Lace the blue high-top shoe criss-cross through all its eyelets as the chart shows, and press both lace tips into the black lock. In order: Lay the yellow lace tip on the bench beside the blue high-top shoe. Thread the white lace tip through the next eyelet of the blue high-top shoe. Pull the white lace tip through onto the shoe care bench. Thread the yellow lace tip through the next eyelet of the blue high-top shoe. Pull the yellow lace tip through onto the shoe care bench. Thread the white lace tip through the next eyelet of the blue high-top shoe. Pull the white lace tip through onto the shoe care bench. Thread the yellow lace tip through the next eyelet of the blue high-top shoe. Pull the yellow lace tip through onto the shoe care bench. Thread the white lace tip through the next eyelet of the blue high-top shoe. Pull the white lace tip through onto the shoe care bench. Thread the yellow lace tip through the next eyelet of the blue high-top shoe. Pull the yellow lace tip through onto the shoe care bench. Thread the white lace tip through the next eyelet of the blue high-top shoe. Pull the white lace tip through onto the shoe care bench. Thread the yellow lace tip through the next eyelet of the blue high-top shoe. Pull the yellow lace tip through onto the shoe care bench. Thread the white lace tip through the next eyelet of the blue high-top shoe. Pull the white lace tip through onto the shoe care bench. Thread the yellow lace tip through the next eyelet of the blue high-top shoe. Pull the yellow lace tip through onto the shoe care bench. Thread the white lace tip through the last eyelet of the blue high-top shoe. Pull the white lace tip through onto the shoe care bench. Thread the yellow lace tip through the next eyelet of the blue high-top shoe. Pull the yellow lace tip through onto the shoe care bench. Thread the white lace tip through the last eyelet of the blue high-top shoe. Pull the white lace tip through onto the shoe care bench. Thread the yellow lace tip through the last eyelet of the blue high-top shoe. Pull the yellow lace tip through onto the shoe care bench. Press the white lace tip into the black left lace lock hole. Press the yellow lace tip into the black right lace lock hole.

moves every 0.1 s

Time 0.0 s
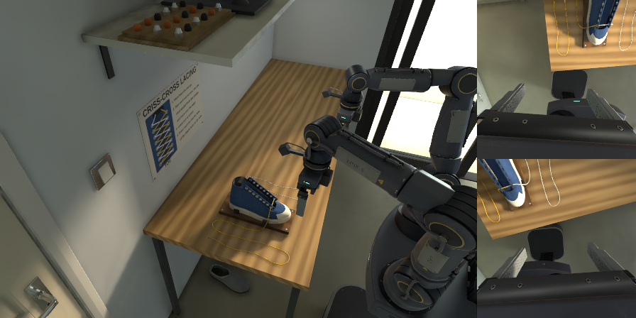C540 R597673479500600500552500585110e675613470 L551668397500600500552500586110e602612337

R501499499 L501499499
B504497505
B514490519
L500500501 B527481536
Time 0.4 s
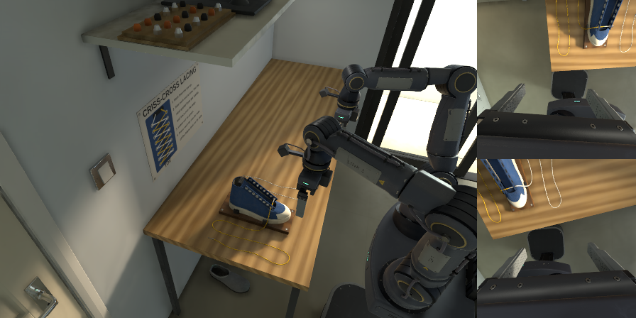C540 R592673479500600500549500587110e672614473 L550668397500600500549500587110e602612339

B539473550
B546469559
B546469560
B541472554
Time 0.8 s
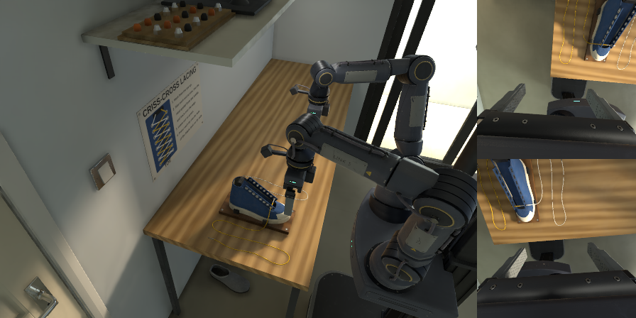C540 R568674488500600500534500594110e649614492 L540668399500600500534500594110e601612349

B530479540
B517488523
hold
hold
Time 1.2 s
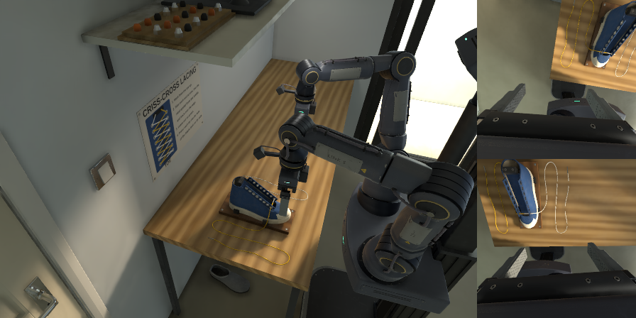C540 R560673489500600500529500596110e638613500 L537668399500600500529500596110e601612353

hold
R499501501
hold
hold
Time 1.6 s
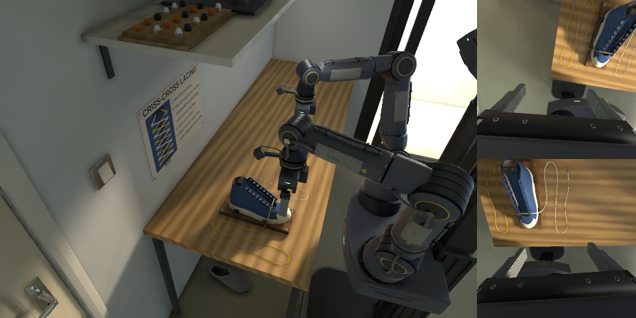C540 R560674489500600500529500596110e638614500 L536668399500600500529500596110e600612353

hold
R498504501500501500460 L498503501500500500460
R494510503500503500500 L494509505
R487520507500507500500 L486519510
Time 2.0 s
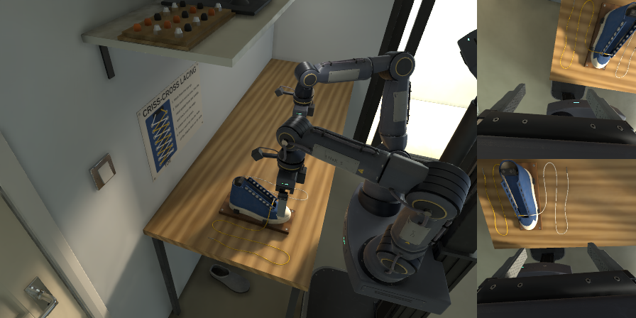C540 R558676490500600500531500595110e636614500 L535671400500600500529500596110e599612354

R482529511500510500500 L481528513
R476537514500512500500 L475535517
R473540514500513501500 L473538519
R472543515500514501500 L471540520
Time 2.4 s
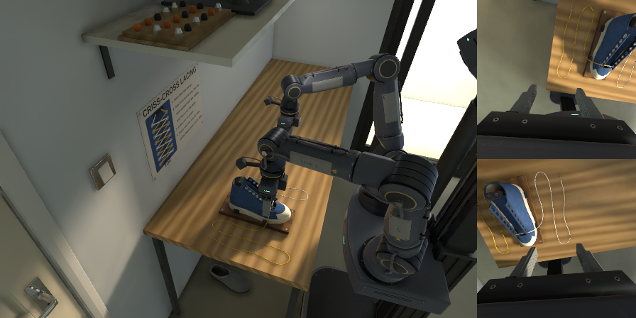C540 R548692495501600500548500588070e626616502 L524685407501600500529500596070e588614361

R472545516500515501500 L471540519
R471545517500515501500 L470541520
R472543516501514501500 L470542521
R474539514501513501500 L469542521
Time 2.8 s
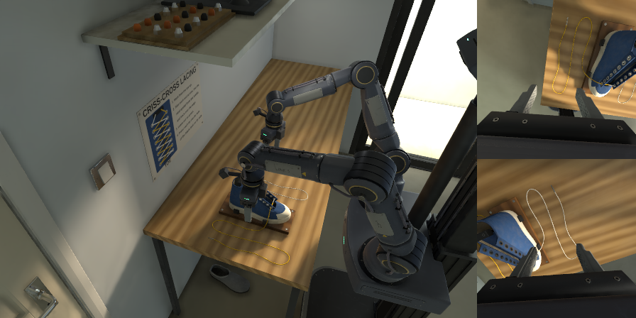C540 R536710502500600500565500576070e611623503 L511703416501600500529500596070e574620372

R478533511500511501500 L470540519
R484524508500508501500 L470541519
R491514505500504500500 L470542518501501501500
R497505502500502500500 L469543516501502501500
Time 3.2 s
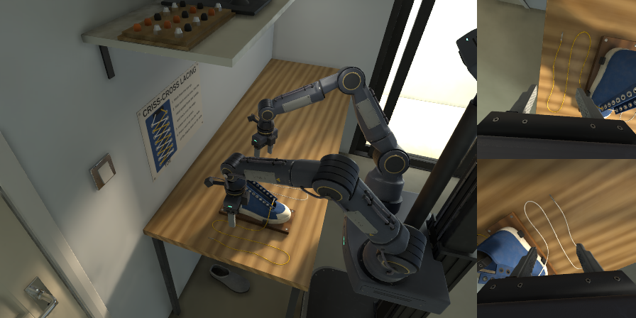C540 R530719505500600500572500570070e602629504 L498720424501600500529500596070e560631382

R500501500 L469542514500503501500
L469542513500503501500
L469542513500503501500
L472538512501503501500
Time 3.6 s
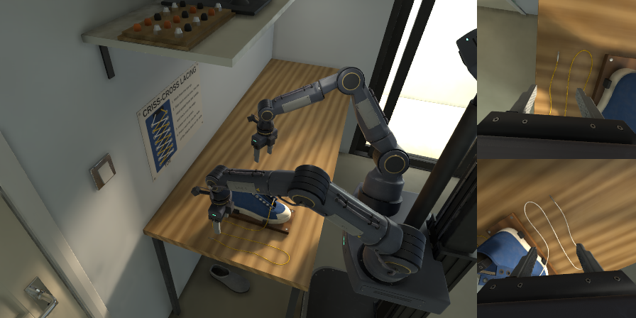C540 R530720505500600500572500569070e602629504 L486738429501600499533500594070e548646390

L476534510501503501500
L483524507
L490514504500501501500
L496505502
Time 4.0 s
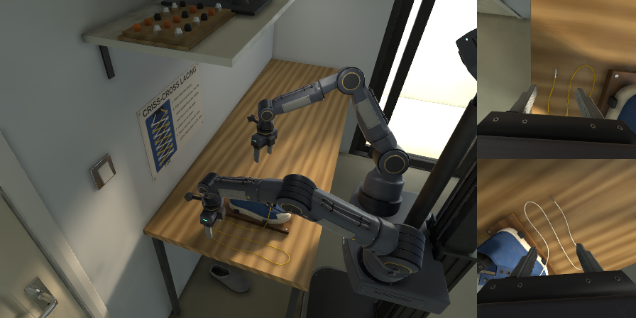C540 R530720505500600500572500569070e602629504 L479747432500600500536500593070e543659395

L499501500
hold
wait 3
L501498499
L502497499
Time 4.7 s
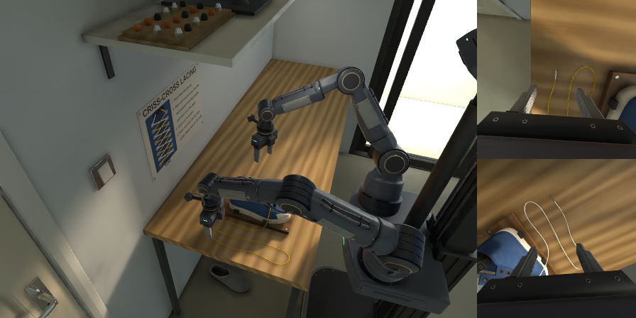C540 R530720505500600500572500569070e602629504 L479747432500600500536500593070e542660395

hold
R502499499 L501499500
hold
hold
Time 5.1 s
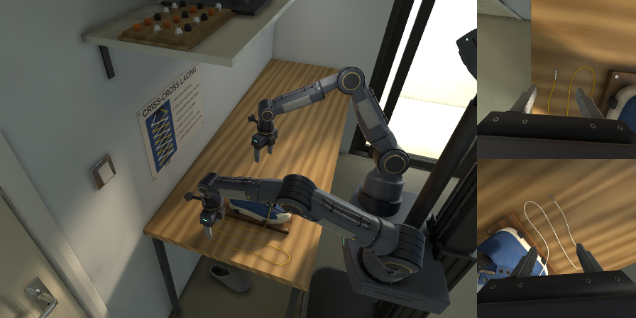C540 R530720505500600500572500569070e602629504 L479747432500600500536500593070e542659395

L500504499500500500460
L499510500500500500460
L497519500500499500460
L495526500500499500460
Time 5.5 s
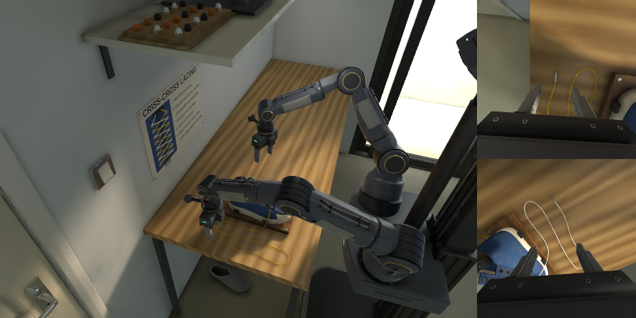C540 R530720505500600500572500569070e602629504 L478751432500600500535500594047e541663396

L495529500500499500471
L496527500500499500500
L498520500
L499513500
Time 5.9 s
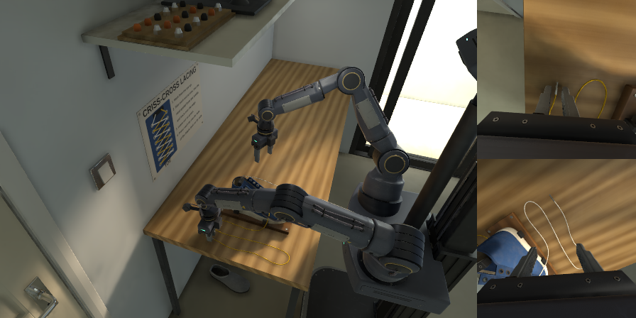C540 R530720505500600500572500569070e602629504 L476762432500600500534500594018e539672398

L500507500
L501505500
L501503499
R500499500 L501504499
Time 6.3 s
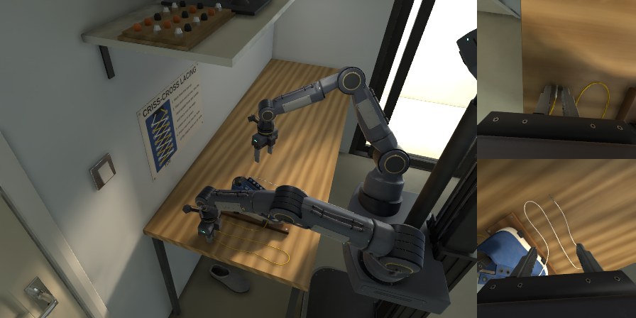C540 R530719505500600500572500569070e602629504 L476764433500600500534500594018e539673398

L501505499
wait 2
L501504499
L501503499
L501502499
L501501499500500500494
L501500499
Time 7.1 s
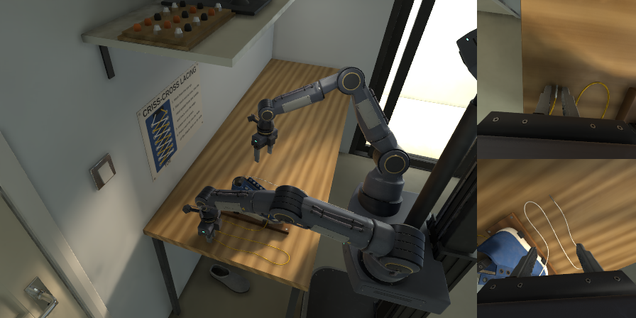C540 R530719505500600500572500569070e602629504 L476764433500600500534500594018e539673398

hold
hold
L501500500500500500496
hold
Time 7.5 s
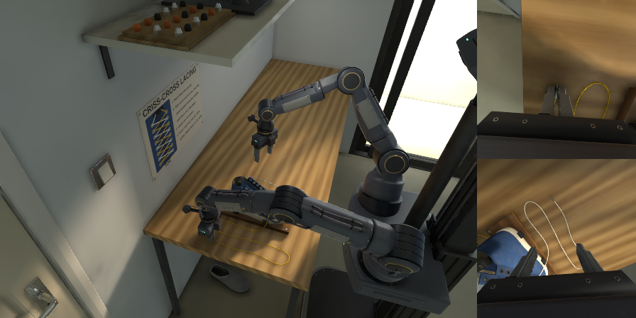C540 R530719505500600500572500569070e602629504 L476764433500600500534500594006e539673398

L501500500500500500497
hold
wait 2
L501494499
L502487499
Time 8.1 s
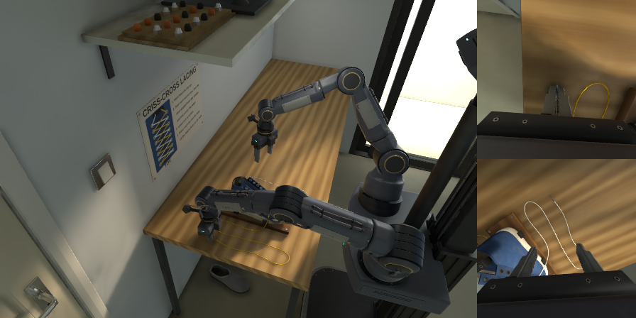C540 R530719505500600500572500569070e602629504 L476764433500600500534500594003e539673398

L502473497
L503463494
L503454487500501500500
L505450481500502500500
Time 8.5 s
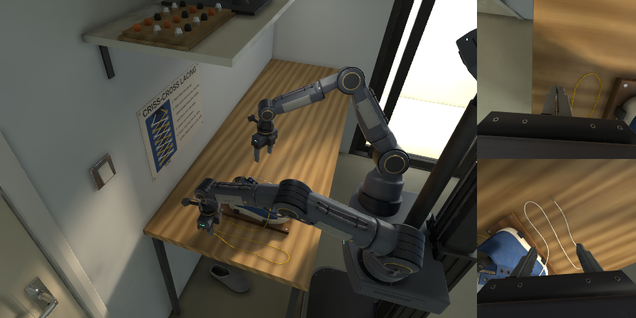C540 R530719505500600500572500569070e602629504 L476750430500600500535500594003e541663395

L506448474500503501500
L507449471500504501500
L507451469500503501500
L507449469500503501500
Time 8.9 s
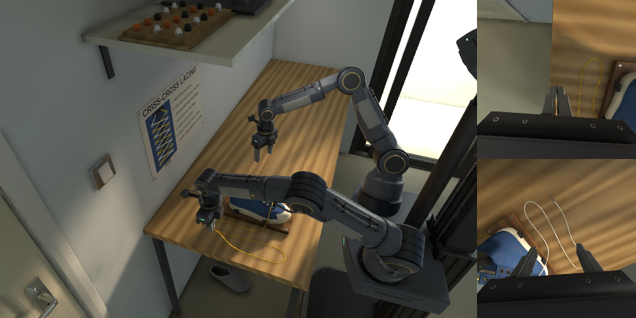C540 R530719505500600500572500569070e602629504 L478729419498600500539501592003e547647385

L508450470500503501500
L508450470500504501500
L508450469499504501500
L507451469499503501500
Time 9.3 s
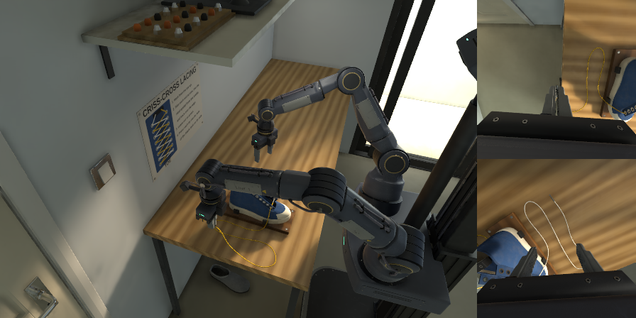C540 R530719505500600500572500569070e602629504 L481709407496600500544501590003e555636376

L507450469500503501500
L507450469500503501500
L507449470500504501500
L507451470499504501500
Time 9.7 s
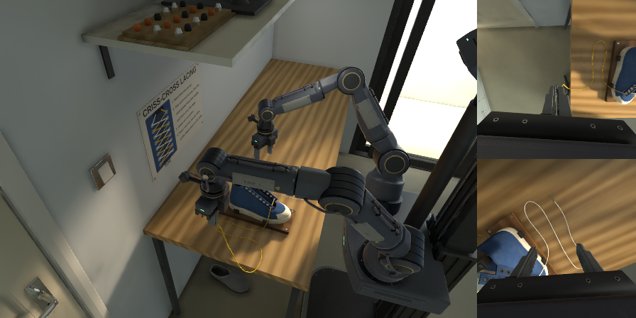C540 R530719505500600500572500569070e602629504 L483688394494600501548502588003e561629370

L507453468499503501500
L507455466498503502500
L507458460496503504500
L507463456493504506500
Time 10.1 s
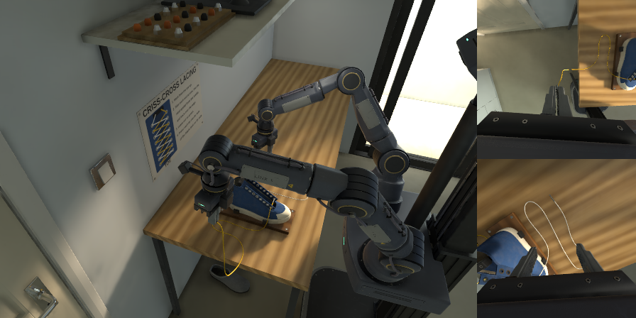C540 R530719505500600500572500569070e602629504 L485670380491600498552506585003e567625365

L506468452491503508500
L505470448490503510500
L505471446490503510500
L505471446490504510500
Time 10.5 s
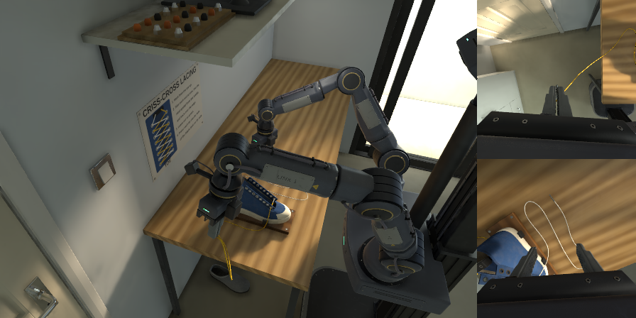C540 R530719505500600500572500569070e602629504 L487658359478597486554523581003e576621359

L505471447489504510500
L505471447489503510500
L505470447490503510500
L505470447490503510500
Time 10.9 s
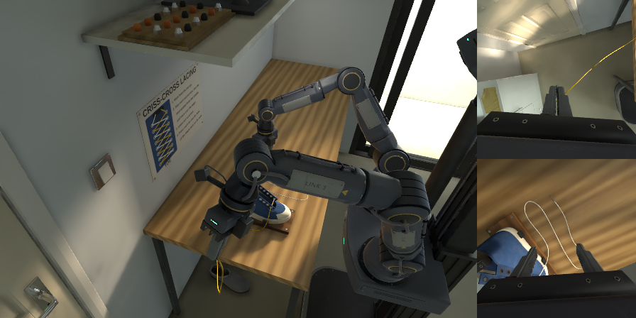C540 R530719505500600500572500569070e602629504 L488646337464590475553542573003e584618354

L506469446489503511500
L506470448489503511500
L506470448490504510500
L505469448490504510500
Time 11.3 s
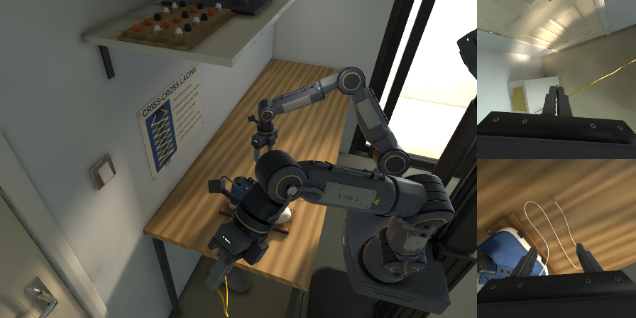C540 R530719505500600500572500569070e602629504 L490634315450579464549560563003e591616349

L505469448490503510500
L505470449489503510500
L506471452490503510500
L505475459491503509500
